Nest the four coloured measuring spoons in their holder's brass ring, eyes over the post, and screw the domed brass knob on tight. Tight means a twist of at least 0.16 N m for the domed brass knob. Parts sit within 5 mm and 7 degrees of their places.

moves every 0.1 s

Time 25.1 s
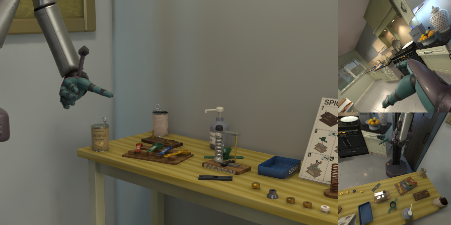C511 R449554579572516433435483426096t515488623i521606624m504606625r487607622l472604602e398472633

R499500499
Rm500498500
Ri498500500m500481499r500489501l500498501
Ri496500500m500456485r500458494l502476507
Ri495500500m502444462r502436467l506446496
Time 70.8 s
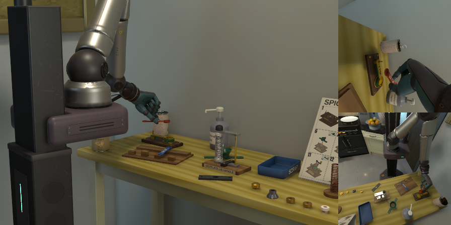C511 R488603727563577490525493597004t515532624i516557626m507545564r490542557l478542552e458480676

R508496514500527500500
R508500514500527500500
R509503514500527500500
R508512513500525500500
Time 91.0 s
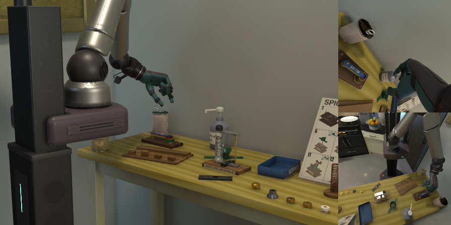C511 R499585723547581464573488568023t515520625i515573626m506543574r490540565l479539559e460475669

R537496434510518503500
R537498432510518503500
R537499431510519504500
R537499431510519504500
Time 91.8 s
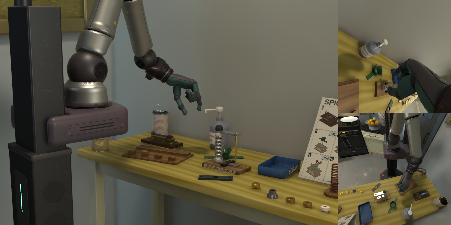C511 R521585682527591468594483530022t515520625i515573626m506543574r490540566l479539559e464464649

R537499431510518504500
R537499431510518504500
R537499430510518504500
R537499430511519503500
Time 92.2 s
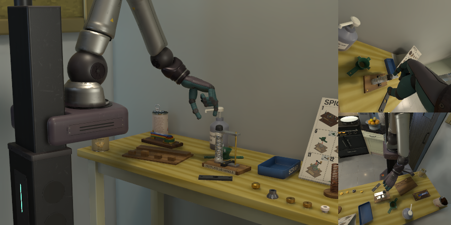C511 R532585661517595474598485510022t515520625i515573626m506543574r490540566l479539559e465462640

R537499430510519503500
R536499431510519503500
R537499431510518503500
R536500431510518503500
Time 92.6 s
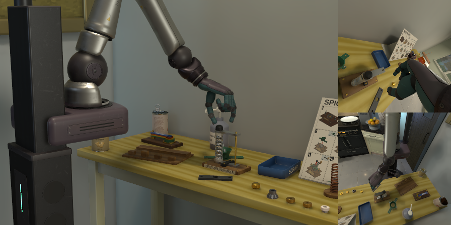C511 R543585640509598483599489488022t515520625i515573626m506543574r490540566l479539559e468461634

R537500430510518503500
R536500430510519503500
R536500431510519503500
R535505433510518503500
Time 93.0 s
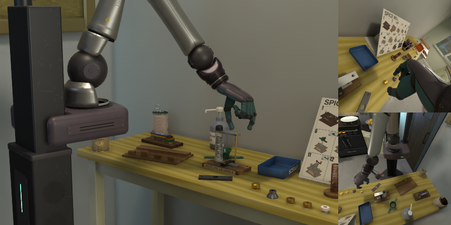C511 R554585619503600492594495467022t515520625i515573626m506543574r490540566l479539559e474463630

R533511439509516502500
R525521453507512501500
R516530469504508501500
R507539483502505501500
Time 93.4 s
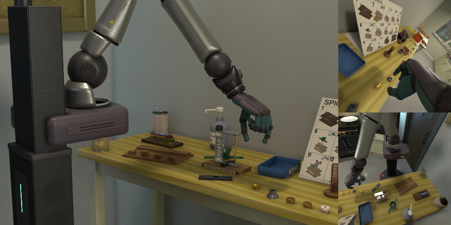C511 R562592604500600500590500455022t515521625i515573626m506543574r490540566l479539559e485468627

R502546492
R501550496
R501552499501500499500
R501549502
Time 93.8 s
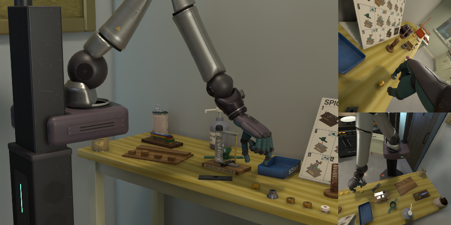C511 R562608603499600500589501454022t515521625i515573626m506543574r490540566l479539559e497476618

R500541502
R500529502
hold
R499507500
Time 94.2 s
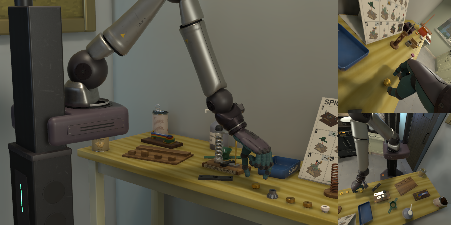C511 R563617604500600500589501454022t515521625i515573626m506543574r490540566l479539559e505483611

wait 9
R498499500
hold
hold
hold
R499503501
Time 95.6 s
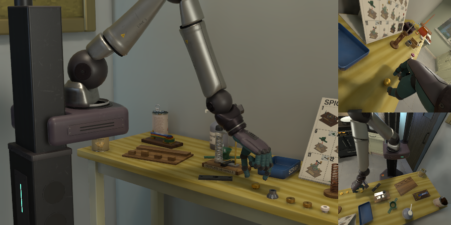C511 R563618603500600500589500454022t515521625i515573626m506543574r490540566l479539559e505484611

R499508502
R499514503
R499516502
R499516501
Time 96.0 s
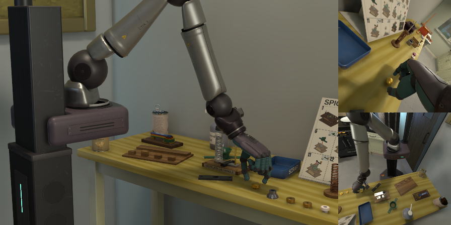C511 R563621604500600500589501454022t515521625i515573626m506543574r490540566l479539559e507486610

R499513500
R499509500
hold
hold
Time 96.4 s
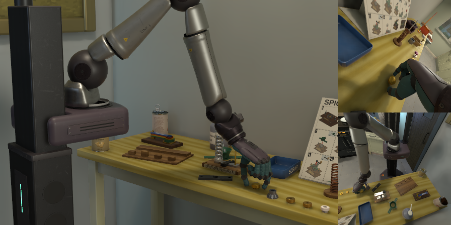C511 R563625604500600500589501454022t515521625i515573626m506543574r490540566l479539559e509489609

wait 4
R499499500
hold
hold
Rt500505500i500494500
hold
Rt500505500i500494500
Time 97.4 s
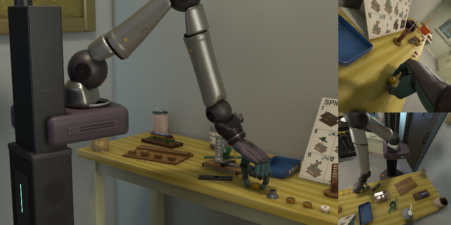C511 R563625604500600500589500454016t515525625i515569626m506543574r490540566l479539559e509490609

Rt500505500i500494500
Rt500504500i500494500
Rt500505500i500494500
Rt500501499i500497499
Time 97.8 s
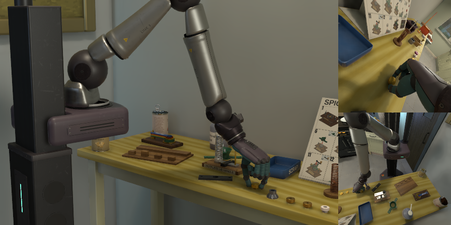C511 R563625604500600500589500454011t515528625i515564626m506543574r490540566l479539559e509489609

Rt500506498i501494498m500501499r500500499l500500499
Rt501510497i502490497m500500497r500500497l501500497
Rt501513497i502489497
R499496500t501512497m500500497r500500497
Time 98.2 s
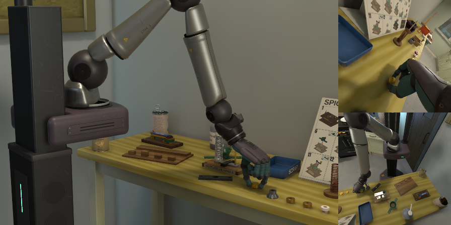C511 R563625604500600500589500454009t515529624i516563626m506543572r490540563l479539557e509490609

R499489500m500500497r500500497l501500498
R499477500i501489496m500500497l500500498e486482506
R499461500t501507499i501492498m500500497r500500497l500500498e475471513
R499447500t500504499i500495498m500500497r500500497l500500498
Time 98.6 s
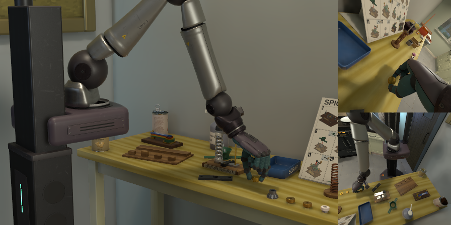C511 R563618604500600500589500454010t515528624i515563625m507544568r490540560l479539554e506485610

R499437500t501506499i501494499m500500497r500501498l500501498
R499438500t501508498i501493498m500500497
R499447500500500500500t500509498i501492498r499501499l500501499
R499457501t500510497i501490497m500501498r499501499l500501499e470480538
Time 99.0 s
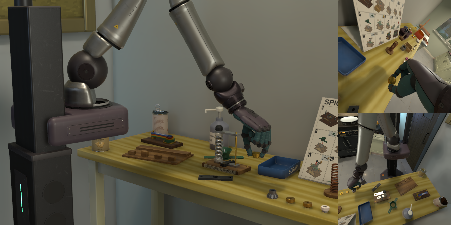C511 R562600604499600500589501454010t515528624i515563625m507544565r490541558l479540553e493473622

R500464501t501511497i502489497m500501498r500501498e474484523
R500466501t501512497l500501499e475483498
R499459501t501511497r500501499l500501499e468479473
R496448503500499500500m500500499e458475460
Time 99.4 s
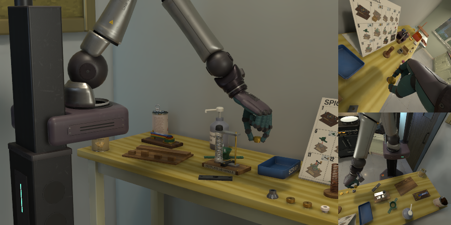C511 R563588605500600500589500454010t515529624i516563626m507545563r490542557l478542551e485468625

R488449515500496500500
R479458532500492500500
R470477549500489501500
R466493558500487500500
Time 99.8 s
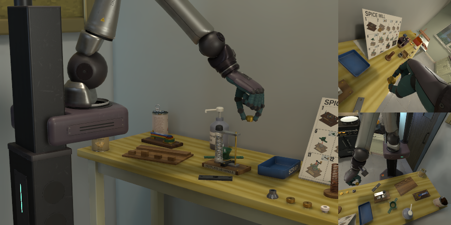C511 R557576614500600500592500461010t515529624i516563626m507545563r490542556l478542551e471461618

R463504562500486500500
R462509563500486500500
R462510564500486500500
R462511563500486501500
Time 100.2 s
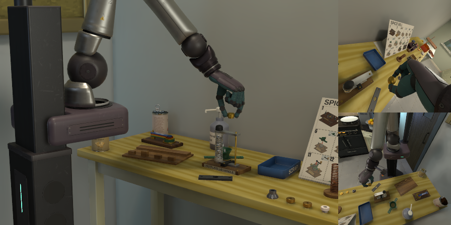C511 R546578634500600499597500475010t515529624i516563626m507545563r490542556l478542551e465459623

R462511563501486501500
R462511563501486500500
R462511563501486500500
R462511563500486500500
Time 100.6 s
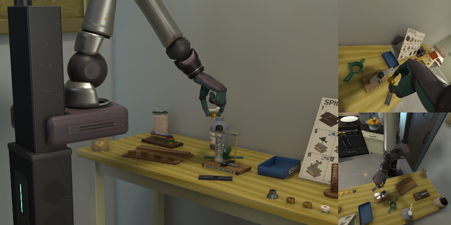C511 R534582654500600500600500490010t515529624i516563626m507545563r490542556l478542551e463458627

R462510563500486500500e500503520
R462510563500485500500
R462510563500485500500
R462511563500485501500
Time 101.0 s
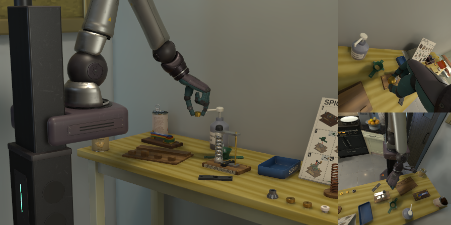C511 R523585674500600499600500506010t515529624i516563626m507545563r490542556l478542551e463460633

R462511563501486501500
R462511563501486501500
R462510563501486500500
R462510563501486500500
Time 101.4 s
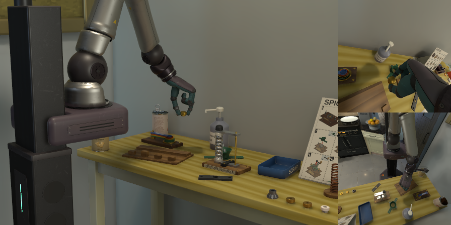C511 R511589695500600500598500521010t515529624i516563626m507545563r490542556l478542551e466462641

R462510563500486500500
R462510563500486500500
R462510563500486500500
R462510563501486500500
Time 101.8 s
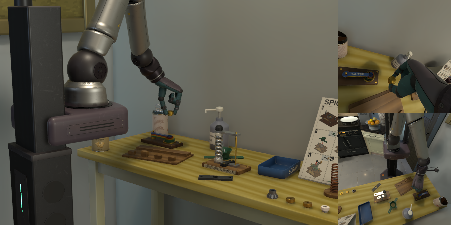C511 R500592715500600499594500535010t515529624i516563626m507545563r490542556l478542551e469467651

R462510562501486500500t502510497i501488496r500501499
R462510562501486500500
R465516557501487500500
R470523549501488500500
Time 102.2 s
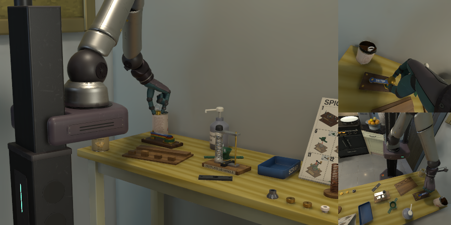C511 R489597734500600500587500549010t516529624i515562625m507545563r490543556l478542551e470474663

R478531536
R486536522500495500500
R493535510
R497529503t500510498i501491498
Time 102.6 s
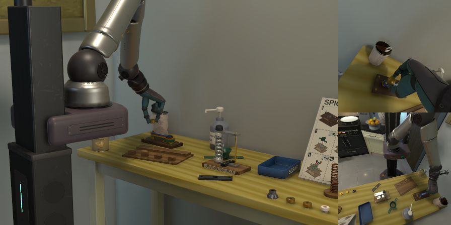C511 R484607742500600499584500554010t517528624i515562625m507545563r490543556l478542551e472482674

R499519500501499500500t500508498i501492498
Rt499505499i500496499
R500503499m500500502r500499502l501499501
Rm500500503l501499502
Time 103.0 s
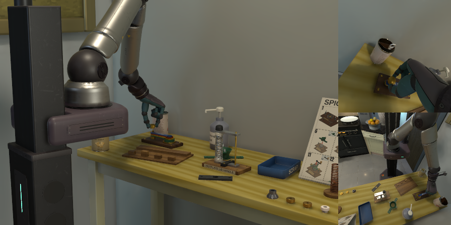C511 R484611742500600500584500554010t516528624i515564626m507544564r490542557l478541552e472486677

Ri501494498r500499503
hold
hold
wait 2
Ri501495499m500500501l500500501
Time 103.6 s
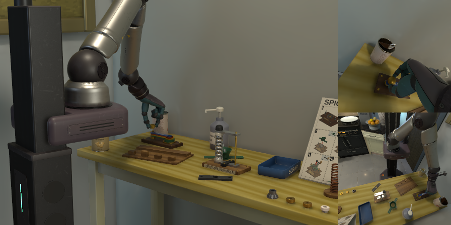C511 R484611742500600500584500554010t515528624i515563625m507544565r490542559l479541553e472486677

hold
R501499498
hold
hold
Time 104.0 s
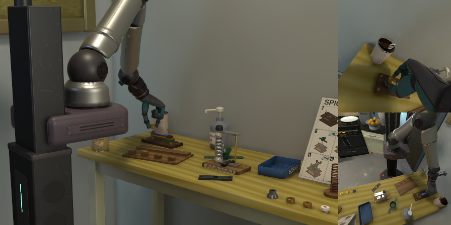C511 R484611742500600500584500554011t515528624i516564625m507544566r490542559l478541554e472486677

hold
hold
R502501498502500502500
R503504496504500503500
R504506495504500503500
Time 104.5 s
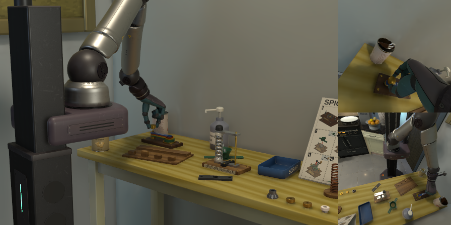C511 R485612742499600501584500554011t515528624i516564625m507544566r490542559l478541554e473486676

R503508496503500502500
R501508497
R501507498
hold
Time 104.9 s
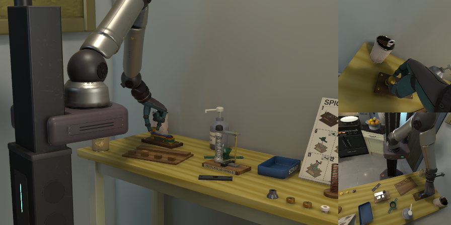C511 R485614741497600504584501554010t515528624i516563625m507544566r490542559l478541554e474487677

R500501499
R500500499
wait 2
Rt501506499i500495499
Rt502508499i501494499m500500499r500500499l500500499
Rt502509498i501493498r500501498l500500498
Rt502510498i501492498m500500498l500501498
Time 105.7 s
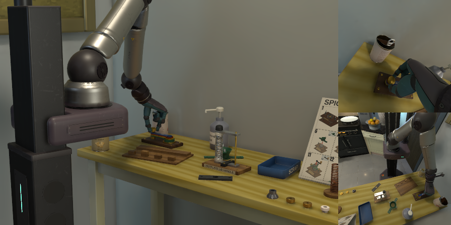C511 R486615741497600504584500554009t515529624i516562625m507544565r490542558l478541553e474487677

Rt502511497i501491497m500501498r500501498l500501498
Rt502512497i501491497
hold
Rm500500499r499500499
hold
Rt501509498i501493498
R497499500498500498500t500503499i500498499r501500500
R494499500496500497500t500499500i500501500m500500501
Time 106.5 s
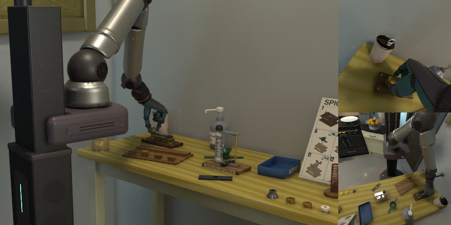C511 R485615741497600504584500554010t515529624i515562625m507545563r490543556l478542551e474487677

R493499496t500497500i500503500
R492499490t501495500i500504500
R493499485499500499500t500492500i500509500m500498503r499499502l501498503
R492499483t500494500i500507499m499500506r499498506l500499503
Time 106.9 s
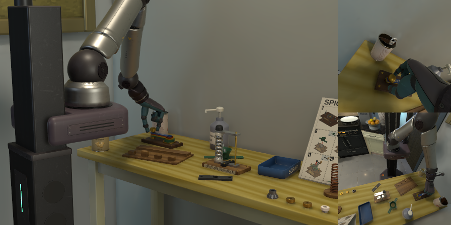C511 R484615739500600500584500554019t515524624i515571626m507545564r491542557l478541552e472487678

R490499483i501505499m499500506r500498505l501498505
R486499485m500500506r500497504l500499503
R480499491m500499505r500499503
R475500498i500496500l500500502
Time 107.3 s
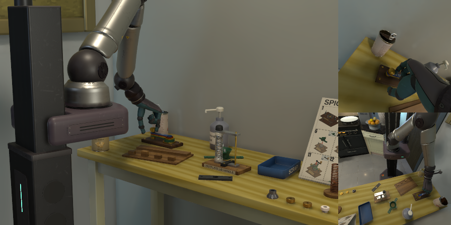C511 R480615735500600500584500554026t515520624i515580625m506544572r490539562l478539556e471485677

R478499510i501493500r500500502
R484499520i502492501m500500501r500500502
R494499525i503489500l500500502
R500499527i503488500
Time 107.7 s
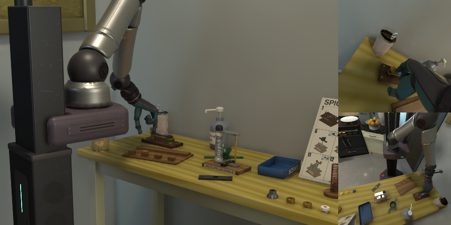C511 R479615735501600499586499550026t515520624i513579626m506543574r490539565l478540558e469487679

R503500523i504488499r500501501
R505500514i504482499l501500501
R511500496i502483498
R514498490
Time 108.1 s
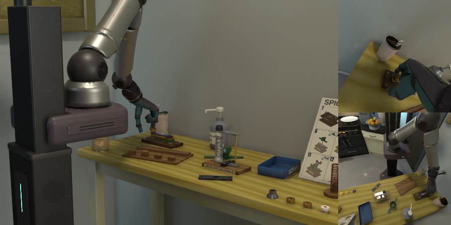C511 R478615742500600500584500554020t515520624i517568625m506544574r490540566l479539560e470488680

R512499487
R511500483i499499500
R508502480i498500500
R504503478i497497500
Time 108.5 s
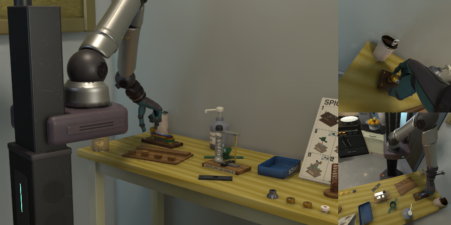C511 R482614739501600500584499555024t515520624i517576626m506544574r490540566l479539560e471486678

R493501482i498492499
R487500487
R480500493i500494499
R477499501
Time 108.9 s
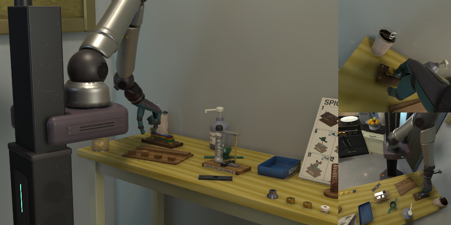C511 R480615734500600500584500554021t515520624i515569625m506543574r490540566l479540560e471485677

R481499511i500499500
R489499520i500502500
R501500521i500504500
R511499517i500506500
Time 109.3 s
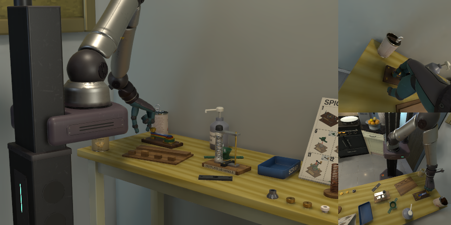C511 R475615739500600500584500554020t515520624i515567624m506543574r490540566l479539560e468487679

R516499509i499507501
R519499502i499509501
R518500495i498510501
R516500490i498509501
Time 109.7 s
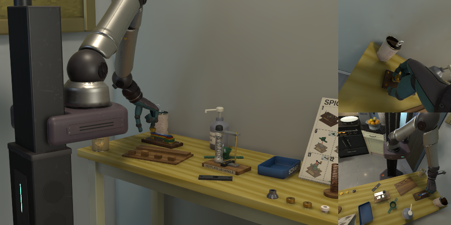C511 R479615742500600500584500555022t515520624i516572625m506544574r490540566l479539560e470488679

R513500486i498506501
R507499485
R502499486i499498500
R499499486i500497500
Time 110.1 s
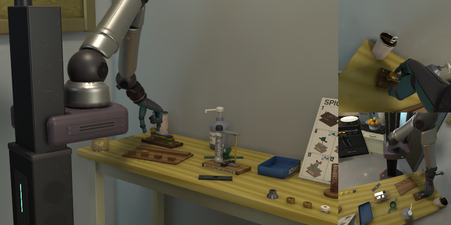C511 R482615738500600500584500554026t515520624i514579626m506544574r490540566l479539560e472487678

R494499486i500495499
R489499487i501494499
R482499492i501494499
R477499500i501494500
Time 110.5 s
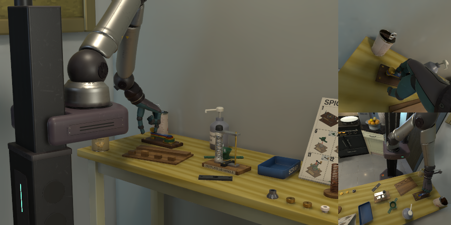C511 R480615734500600500584500554024t515520624i514575625m506543574r490540566l479539560e471485677

R480499511i501496500
R487500521
R500500523
R511500518
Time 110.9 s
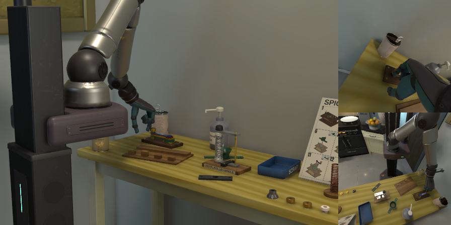C511 R475615739500600500584500554020t515520624i515568625m506543574r490540566l479539560e468487680

R517499509i500504501
R519499502i500506501
R518499495i499508501
R516500491i498509501
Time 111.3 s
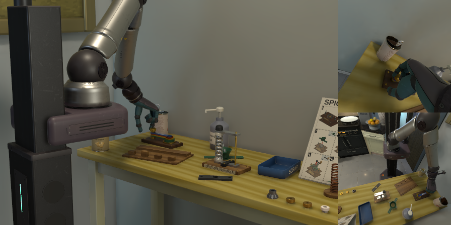C511 R478615742499600500583500555020t515520624i517568625m506544574r490540566l479540560e470488679

R514500486i498509501
R509500484i498502500
R503499485i498498500
R499499486i499497499
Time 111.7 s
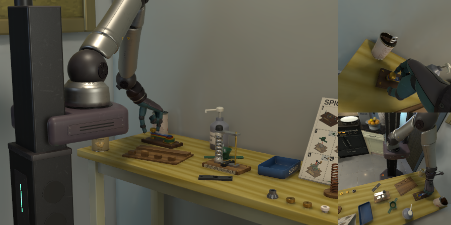C511 R482615738500600500584500554026t515520624i515578626m506544574r490540566l479539560e472486678

R494499486i499496499
R491499486i500495499
R492499486i500495500
R498499489i501495500
